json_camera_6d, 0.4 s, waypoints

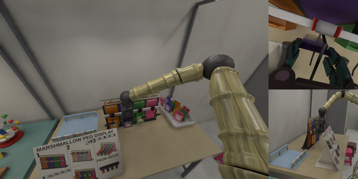R -51 244 709, 0 83 55, 97 -12 19, 69. Base. Camera 761, 0 -84 -55
{"arm": {"position": [-0.051, 0.244, 0.709], "rotation": [-0.231, -0.538, 0.811, 0.973, -0.125, 0.194], "gripper": 0.069}, "base": [0.000, 0.000, 0.000]}

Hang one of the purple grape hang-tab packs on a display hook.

{"arm": {"position": [-0.057, 0.231, 0.732], "rotation": [-0.216, -0.539, 0.814, 0.976, -0.115, 0.183], "gripper": 0.067}, "base": [0.000, 0.000, 0.000]}
